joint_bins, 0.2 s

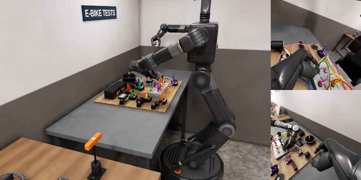R joints 86 78 -86 79 136 -73 -25, 429 -400 1113, -29 50 -82, 86 50 0, 12, tips 15 28 124, 15 66 125, 6 43 74, -10 40 66, -21 39 59. L joints 60 0 -83 46 122 -91 -40, 323 -71 910, -80 17 -58, 17 98 5, 1, tips 14 -35 124, 16 -57 126, 7 -45 62, -10 -44 55, -22 -42 51. Torso joints 387. Base. Camera -111 1498 1421, 35 -87 -35, -93 -36 -2

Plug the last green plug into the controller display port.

128 128 128 128 128 128 128 33 128 128 128 128 128 128 128 128 128 128 128 128 128 128 128 127 126 127 124 126 128 126 0 128 128 128 128 128 128 128 128 128 128 128 128 128 128 128 128 128 128 128
